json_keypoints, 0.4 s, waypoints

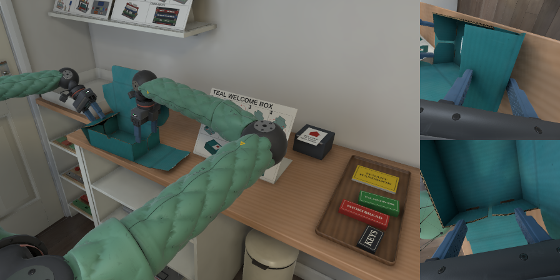R 738 136 84, 1 11 -99, 100 -1 0, 79. L 741 391 79, -1 -69 -72, 1 72 -69, 57. Base. Camera -24 -576 661, 75 43 -51, 50 -87 1
{"right": {"points": [737.7, 122.8, 202.8, 688.7, 136.4, 83.3, 787.9, 135.3, 83.7]}, "left": {"points": [741.6, 474.5, 165.3, 740.9, 419.0, 52.2, 740.4, 363.5, 105.6]}, "base": [0.0, 0.0, 0.000]}

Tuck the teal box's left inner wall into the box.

{"right": {"points": [738.6, 122.8, 195.3, 688.6, 135.7, 76.1, 788.1, 134.5, 75.8]}, "left": {"points": [741.4, 427.2, 189.6, 741.0, 391.5, 69.8, 740.3, 332.7, 107.8]}, "base": [-0.1, 0.0, 0.001]}
